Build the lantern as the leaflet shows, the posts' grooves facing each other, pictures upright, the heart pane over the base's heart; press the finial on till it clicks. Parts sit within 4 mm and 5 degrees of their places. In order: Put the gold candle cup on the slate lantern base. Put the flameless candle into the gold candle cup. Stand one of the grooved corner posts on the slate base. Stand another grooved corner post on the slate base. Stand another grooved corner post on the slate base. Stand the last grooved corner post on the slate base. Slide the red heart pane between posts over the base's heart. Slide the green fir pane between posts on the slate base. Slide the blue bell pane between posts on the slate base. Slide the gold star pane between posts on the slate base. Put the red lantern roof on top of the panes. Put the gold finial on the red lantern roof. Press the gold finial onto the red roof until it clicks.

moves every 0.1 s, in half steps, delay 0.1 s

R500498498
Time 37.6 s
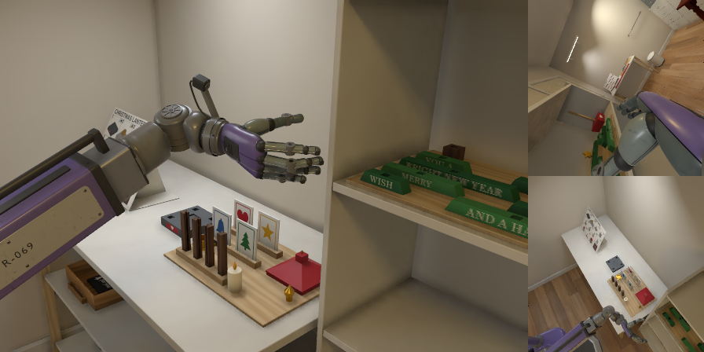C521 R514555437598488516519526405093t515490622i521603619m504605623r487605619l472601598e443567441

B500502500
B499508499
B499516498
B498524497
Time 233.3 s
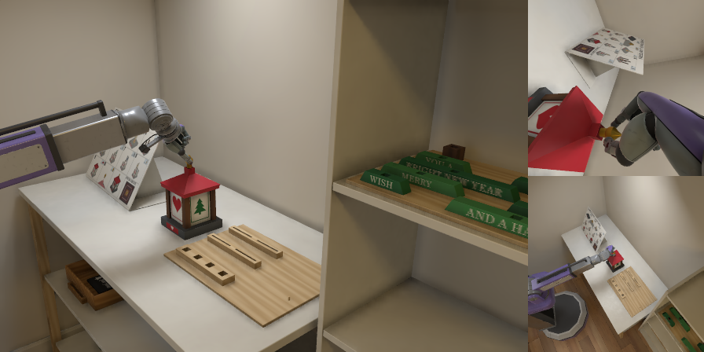C521 R442619600554580526458500591003t516529621i517561622m507532570r492528565l483531557e408582551

hold
R498500496
R498504496
R500504498
R500504498t501515495i501487496
Rt500505499i500496499r500500499
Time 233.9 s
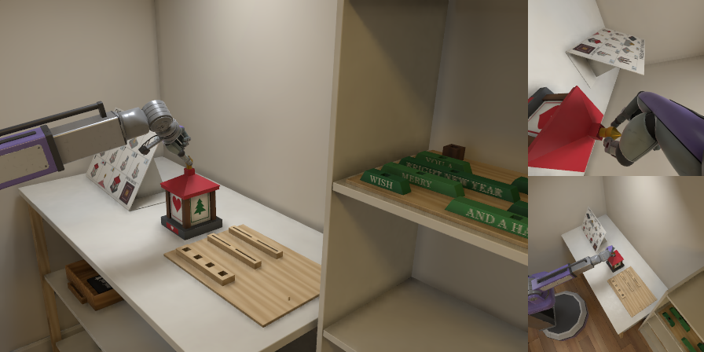C521 R442620600554580526458499591003t516529621i517561622m507533570r492528564l483531557e408582551

Rt500499500i500501500r500500501
Rr499500500
Rt500499500r500500499
Ri500501500r500500499
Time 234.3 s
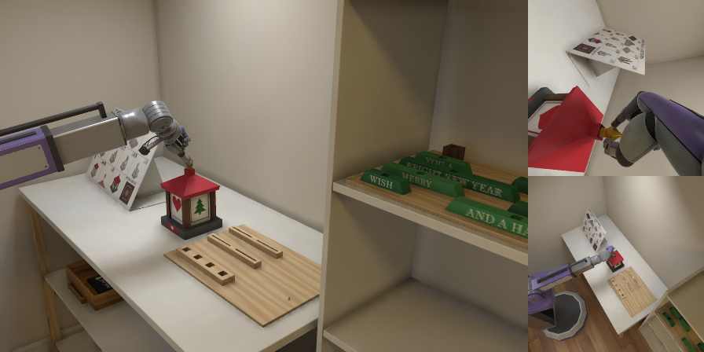C521 R442621600554580526458500591006t516527621i516563622m507533570r492528565l483531557e408583551

Rt500497500i500503501
Rt500493500i499509501m500500505r500500503l500500503
Rt500494500i499509500m500499507r500500505l500500504
Rt500497500i499505500m499502511r499502508l500500509
Rt499501501m499502507l500500505
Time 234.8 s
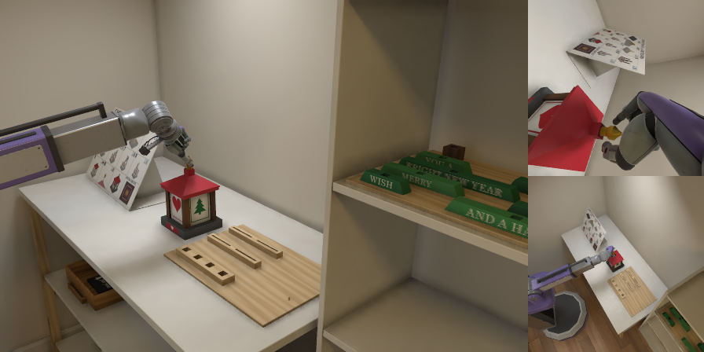C521 R442621600554580526458500591016t516521621i516572623m507532576r492528569l483531560e408583551

Rm500502505r500501503l500500506
Rm500501503r500501503l500500504
Rt500501500m500501503r500501503l500500504
Rm500501503r500501503l500501502
Rm500501503l500501502
Rl500501502
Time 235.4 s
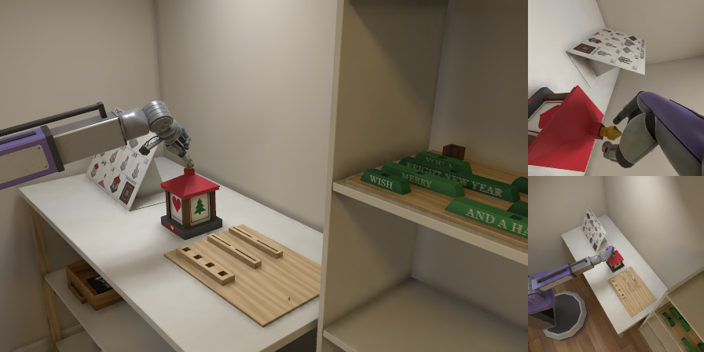C521 R442621600554580526458500591016t515523622i515572623m506535585r492531578l482531569e408583551

Rl500501502
R500488498m500501501
R500470498
R495450494t500497500i500503500
R491432493t500493500i500507500
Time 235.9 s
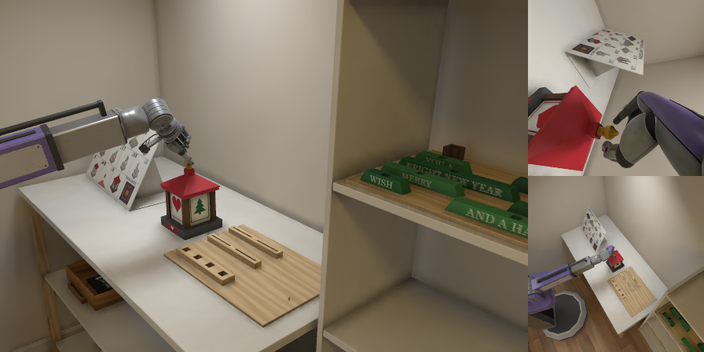C521 R442618600554580526458500591016t515523622i515572623m506536587r492531578l482532570e408581551

R487426487t500490500i500510500
R482430484t500490500i500510500
R480444482
R482458484
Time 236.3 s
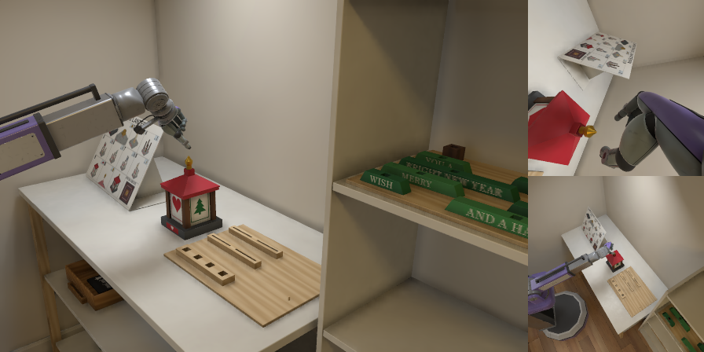C521 R439604598554580526458500591031t515513622i515582623m506537587r492531578l482532570e406569549

R489470489
hold
hold
hold
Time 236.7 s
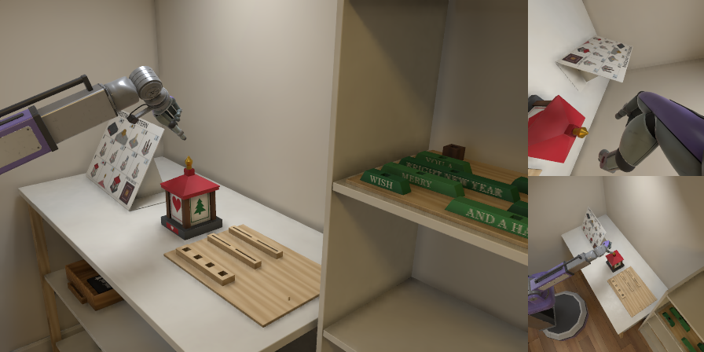C521 R437598596554580526458500591035t515510622i515585623m506537587r492531578l482532570e404564548

hold
hold
hold
hold
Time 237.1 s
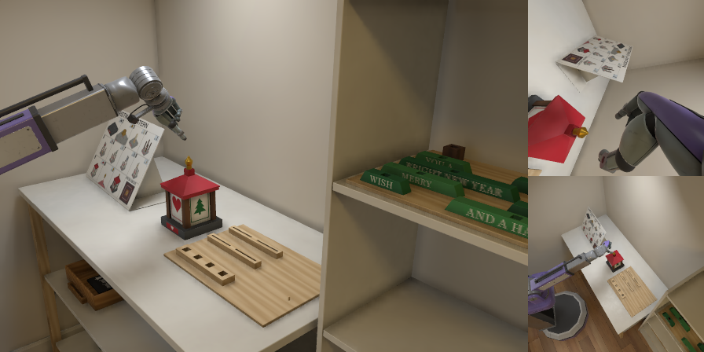C521 R437598596554580526458500591035t515510622i515585623m506537587r492531578l482532570e404564548

hold
hold
hold
hold
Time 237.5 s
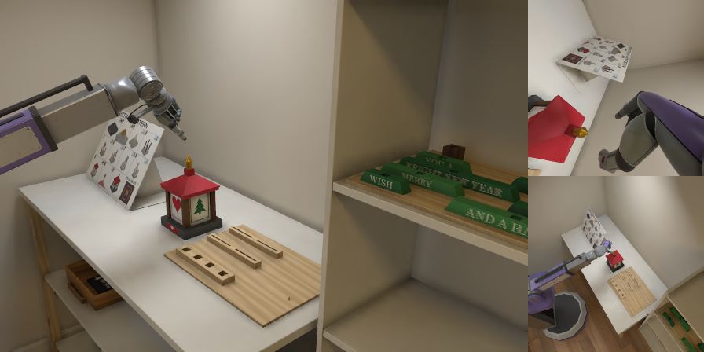C521 R437598596554580526458500591035t515510622i515585623m506537587r492531578l482532570e404564548

done
